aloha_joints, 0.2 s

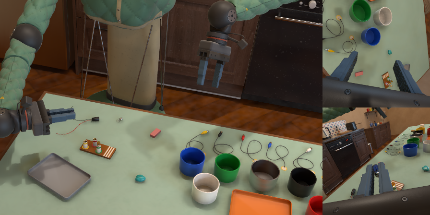R joints 68 -8 -37 34 -61 105 -85, 897 224 159, -67 74 -6, 74 67 0, 10. L joints 2 100 3 118 80 -62 -81, 686 589 260, 56 7 -83, 76 -43 48, 70. Torso joints 583. Camera 1891 827 1120, -74 -24 -62, -36 93 7
[0.042, 1.753, 0.055, 2.066, 1.395, -1.088, -1.411, 0.64, 1.180, -0.140, -0.652, 0.590, -1.057, 1.838, -1.480, 0.09, 0.583]

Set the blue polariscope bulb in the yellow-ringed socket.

[0.154, 1.706, -0.063, 2.025, 1.423, -1.107, -1.378, 0.64, 1.180, -0.140, -0.652, 0.590, -1.056, 1.839, -1.479, 0.07, 0.582]
